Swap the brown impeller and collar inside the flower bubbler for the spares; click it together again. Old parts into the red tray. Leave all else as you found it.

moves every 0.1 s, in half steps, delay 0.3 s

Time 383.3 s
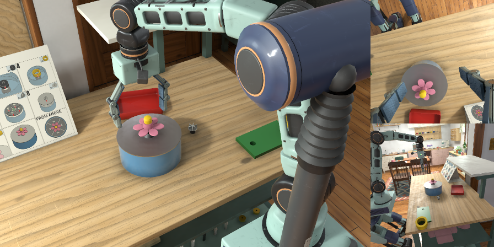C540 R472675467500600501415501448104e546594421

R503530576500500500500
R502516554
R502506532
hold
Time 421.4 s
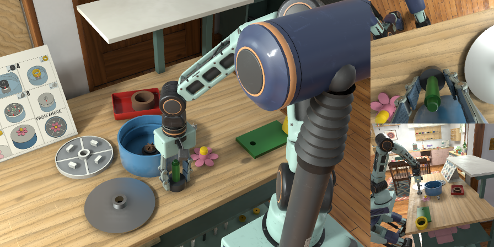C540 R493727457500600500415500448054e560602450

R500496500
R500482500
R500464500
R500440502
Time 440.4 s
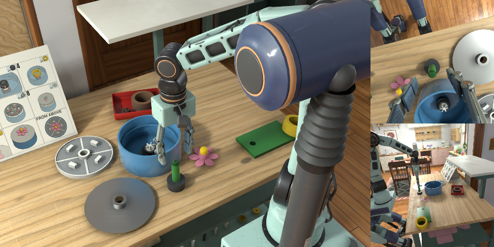C540 R493702457500600500415500447068e566594430

R500580500e476522557
R500564498502502500500e479520547
R500544500
R500526500
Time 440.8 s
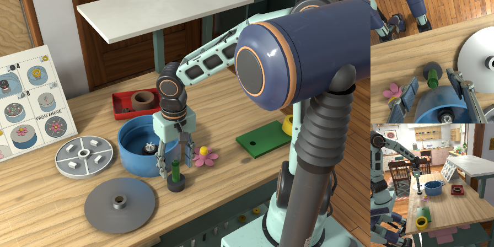C540 R493719457500600499415500447068e561598442

hold
hold
hold
hold
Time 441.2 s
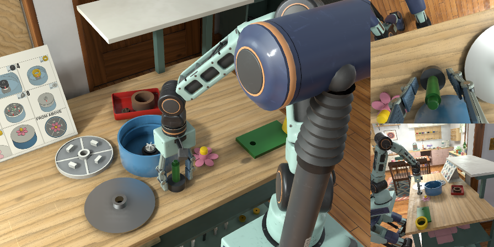C540 R493727457500600500415500448068e558600446

R500500500500500500460
R500500500500500500460
R500500500500500500460
R500500500500500500460
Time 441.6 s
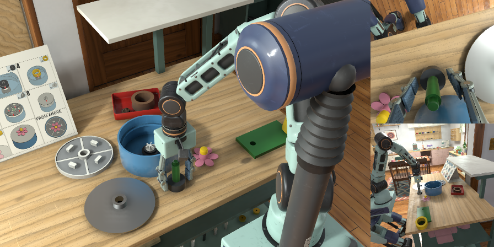C540 R493727457500600500415500448066e559600446

R500500500500500500490
R500500500500500500490
R500494500500500500490
R500478500
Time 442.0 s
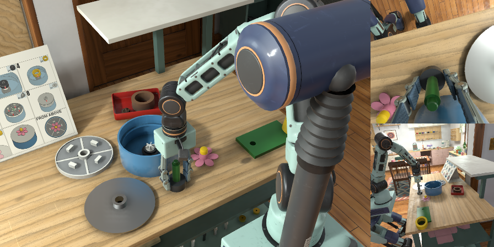C540 R493727457500600500415500448053e559600446

R500456500
R500430502
R500408502e529474436
R500396500498500500500e528476430
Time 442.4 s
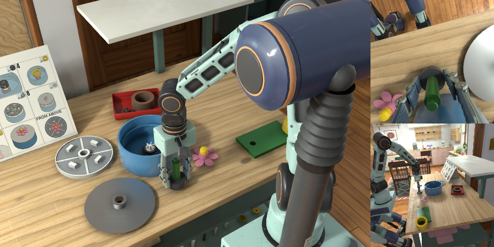C540 R493722457500600500415500448053e561598442

R497402506e525488455
R486418522e513498492
R474440539e497508529
R462466557500498500500e483518562
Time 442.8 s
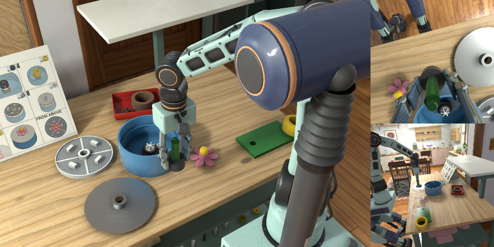C540 R493701458500600500414500448053e567593428

R456488569e475528583
R449502580500500500500e466540594
R444514587e458550593
R447532583e455552584
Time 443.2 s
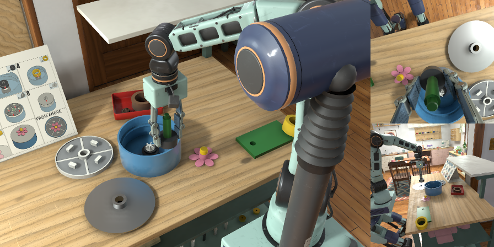C540 R485692470500600500415500447053e564597440

R456548569e459548567
R473564543e471538546
R490580517e484528532
R498576502e490518521
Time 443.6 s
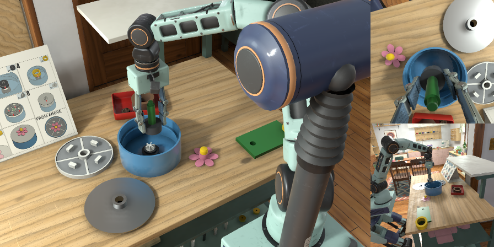C540 R474698487501600499415500448053e554609459

R500556498e494512515
R502530500e497508508
R502510500500500500500e500504504
hold
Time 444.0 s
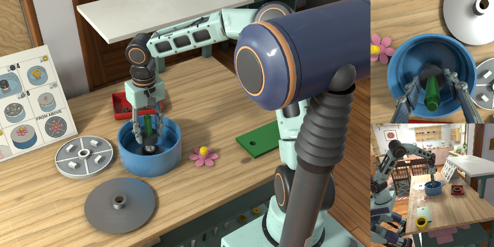C540 R473714489500600500415500448053e551614465

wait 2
R500502500
R500508500
R500512500
R500510500
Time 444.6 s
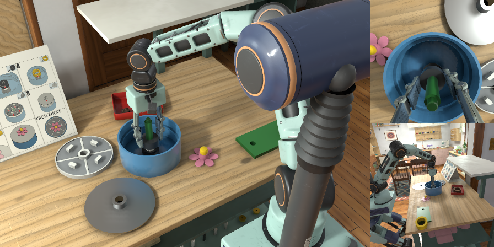C540 R473715489500600500415500448053e551614466

R500510500
R500512500
R500512498
R500510498
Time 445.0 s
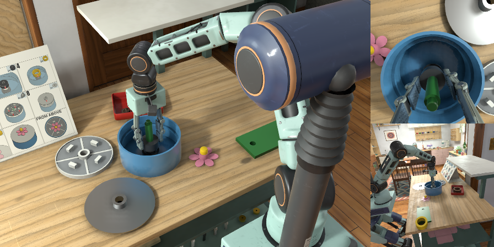C540 R473718489500600500415500448053e550615466

R500510500
R500512500
R500512500
R500510500
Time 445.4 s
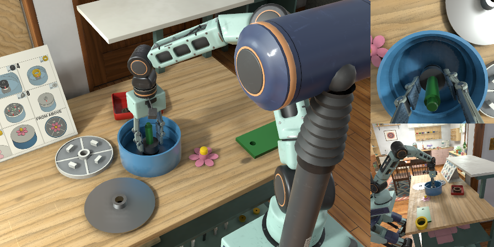C540 R473720489500600500415500448053e550616467

R500508500
hold
hold
R500504500
R500500500
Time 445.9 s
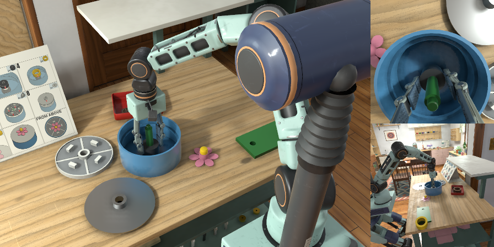C540 R473721489500600500415500448053e549616467

R500498500
hold
hold
R500498500500500500540
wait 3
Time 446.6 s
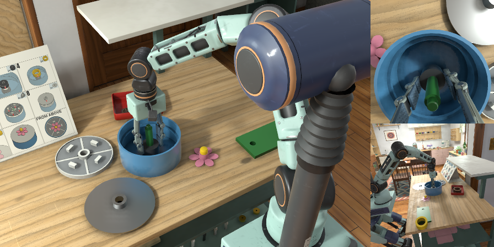C540 R473721489500600500415500448055e549616467

hold
hold
R500492500
R500476500
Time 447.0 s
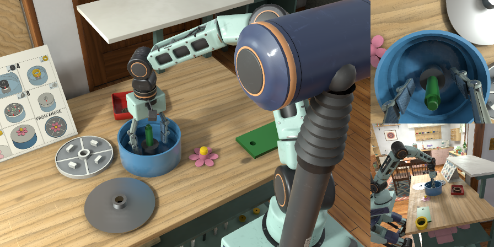C540 R473721489500600500415500448093e549616467

R500452500
R500428500e514480480
R500412500e516478478
R500406502e513478474
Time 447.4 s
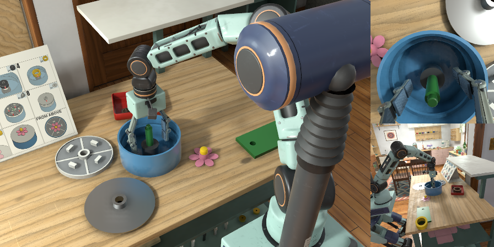C540 R473717489500600500415500448093e550614465

R517418504e519478474
R546442511
R575462520498500502500
R591478522496500504500
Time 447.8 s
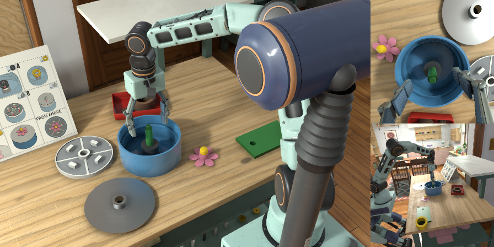C540 R474696489500600500415500448093e554609459

R599490523496500504500e570478464
R599498523496500504500e567484466
R601502525496500504500e560488465
R603504524496500504500e557492467
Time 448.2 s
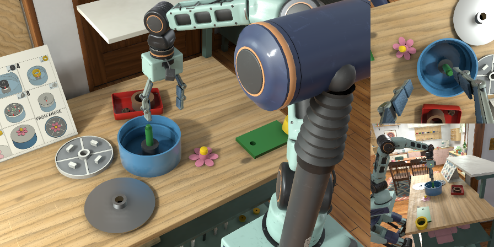C540 R491691493498600499415498448093e569603451

R603506522494500505500
R601508523494500505500
R601510525496500504500
R601514525496500504500e555510486
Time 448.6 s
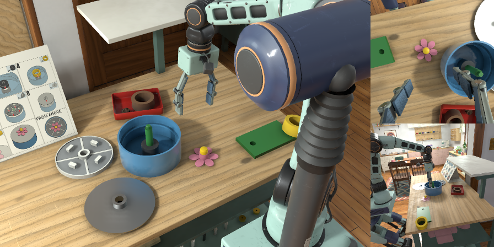C540 R513691498493600497415493448093e582600443

R599514523496500502500e556516494
R601516523496500502500
R601518525496500504500
R601518523496500504500
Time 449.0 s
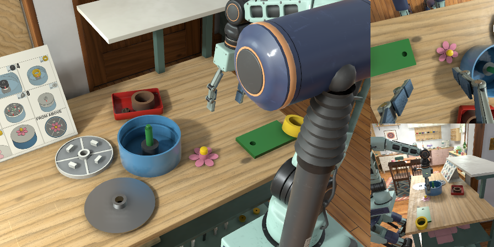C540 R536694503489599494416487448093e594602439

R601520523496500504500e552528500
R599522523496500504500e555532504
R599524525496502504500e551534506
R599528523496500504500e545536507
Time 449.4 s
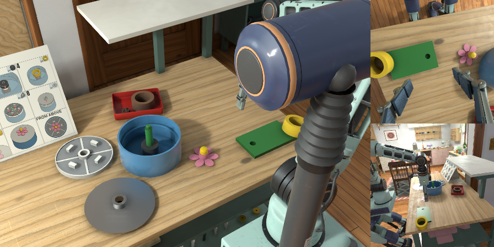C540 R558698508485598491416482448093e606608438

R593530522e541536507
R585532520500500500500e537534508
R566534517
R537532508
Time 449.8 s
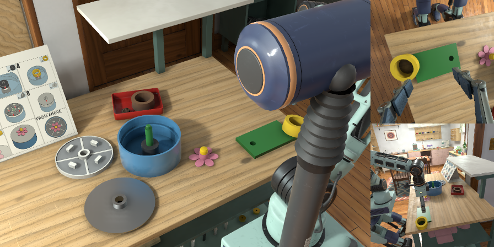C540 R581703513481597488417477449093e617616440

R515524504
hold
hold
hold
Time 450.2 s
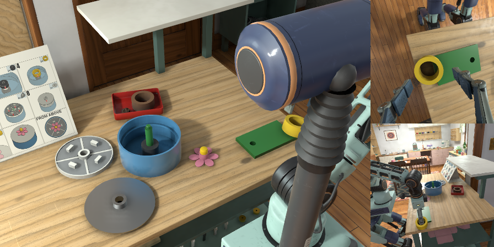C540 R593710516480597488417477449093e622621442

hold
R500516496
R499534490502500498500
R495546491
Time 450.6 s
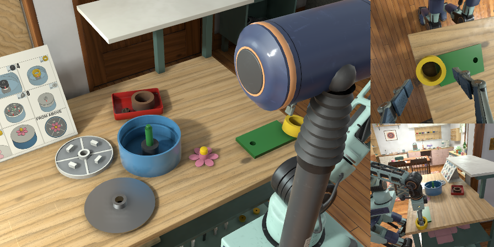C540 R593711516481597488417477449093e622621442

R493548493
R493542495
R496526496
R498512498e506508503
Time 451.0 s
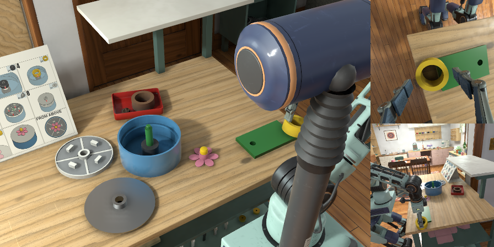C540 R592720515482598489417479448093e623622442

hold
hold
hold
R500500500500500500460
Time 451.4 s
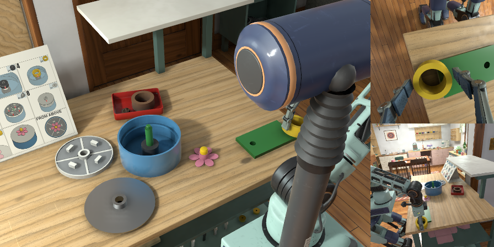C540 R591724514482598489417479448093e624624443

R500500500500500500460
R500500500500500500460
R500500500500500500460
R500500500500500500490
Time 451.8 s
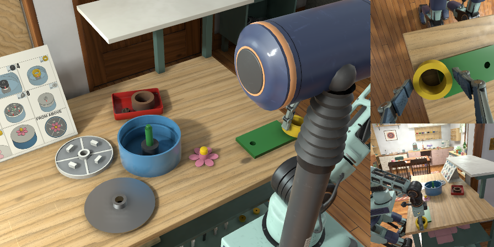C540 R591724514482598489417479448084e624624443

R500500500500500500490
R500498500500500500490
R500484500
R498468498
R483456496
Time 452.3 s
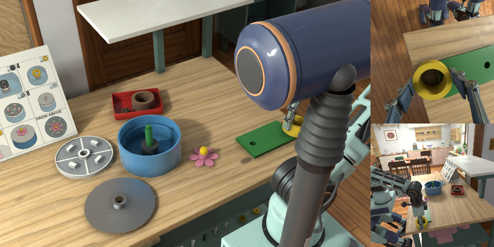C540 R591724514482598489417479448078e624624443

R463448494
R436450487500500498500e467466490
R413456482502500496500e459462491
R403462479503500494500e451458492
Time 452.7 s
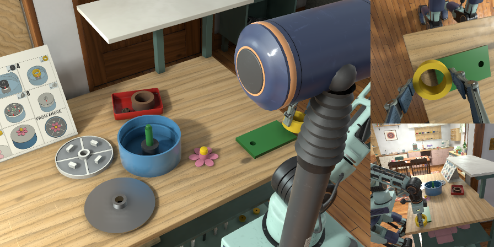C540 R589716513482598489417479448078e620618440

R399464477503500494500e445458494
R399468477503500494500e443464496
R401470479503500494500e443468498
R399472479505500493500e441472499
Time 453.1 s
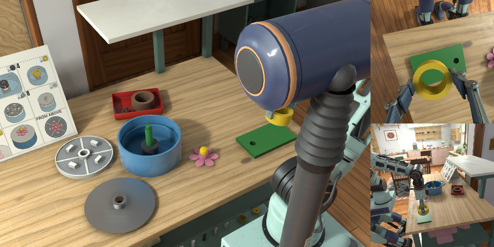C540 R570707509486599491416484448078e609609439

R399474477505500493500e442476501
R397474478503500494500e440478505
R397474480503500494500e441482509
R399476479505500493500e443488513
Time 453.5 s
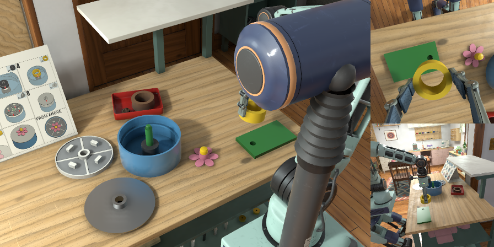C540 R547700505492600495415491448078e595603438

R399478477505500493500
R397478478504500496500
R397480478502500498500
R395482478e452512540
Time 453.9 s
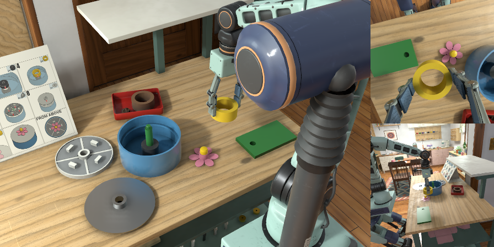C540 R524695500498600499415498448078e582599441

R395484478e451518544
R397486480e444520543
R395490478e440522539
R401496479e438524535
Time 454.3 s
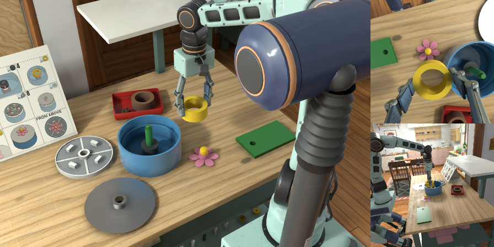C540 R501690495501600500415501448078e570602449

R415506481500500500500e443524531
R444528486
R471554493
R492574499
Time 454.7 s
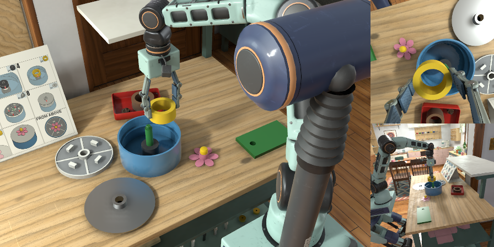C540 R479688491501600500415500448078e556607457

R498582500
R500568498e498518520
R502544500e500512516
R502522500e501506508
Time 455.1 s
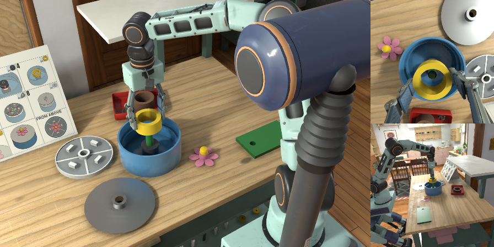C540 R473702489501600499415500448078e552611462

hold
R500500500
hold
hold
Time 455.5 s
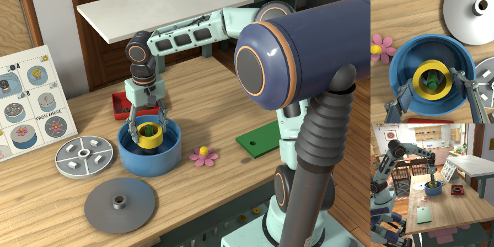C540 R473710489500600500415500448078e552613464

R500504500
R500510500
R500516500
R500518500
R502516500
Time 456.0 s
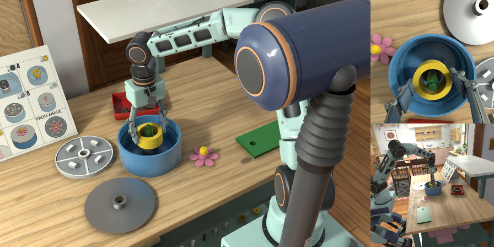C540 R473711489500600500415500448078e552613465

R502512500
R500506500
hold
hold
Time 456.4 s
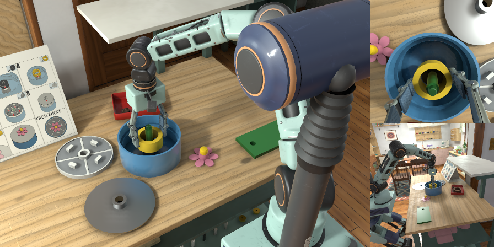C540 R473714489500600500415500448078e551614465

R500512500
R500526500
R500534500
R500534500
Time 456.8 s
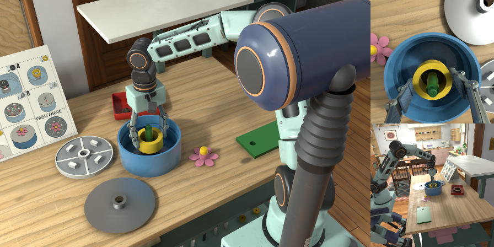C540 R473716489500600500415500448078e551615466

R500528500
R500518500
R500510500
hold
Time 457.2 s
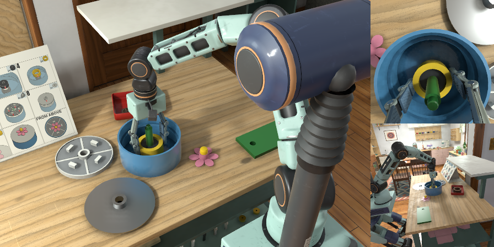C540 R473723489500600499415500448078e549617468

hold
R500500500500500500500
hold
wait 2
R500500500500500500515
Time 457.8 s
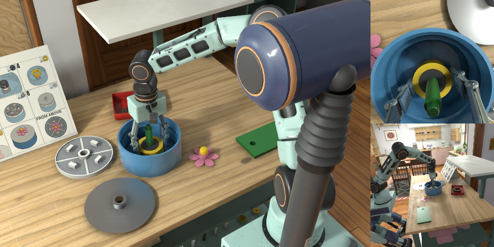C540 R473724489499600500415499448078e549617468

hold
hold
hold
hold
hold
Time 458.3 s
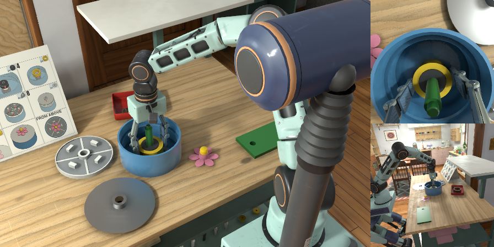C540 R473724489499600500415499448090e549617468

R500494500
R500478500
R500454502
R500426502
R500408500
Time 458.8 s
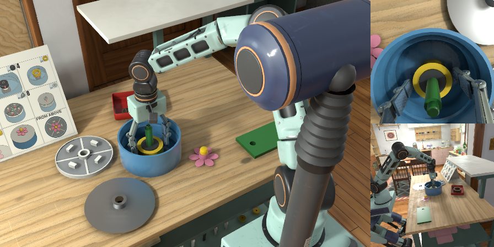C540 R473723489499600500415499448093e550616467

R500400498500500498500e511476475
R492410499
R472434499
R445462496
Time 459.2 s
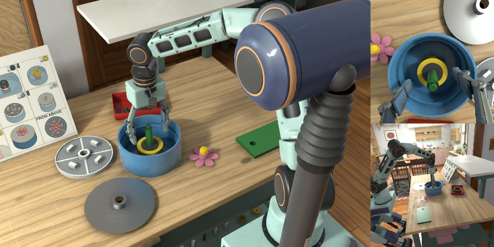C540 R473705489499600500415500448093e553610461

R415488496
R399508495
R391522494e404560521
R393528494e403564513
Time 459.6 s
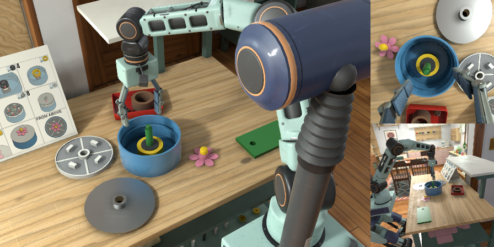C540 R462692489500600500415500448093e544613462

R393536494e400568503
R397542494e403570493
R409550494e412570486
R427550494502498502500e430562484
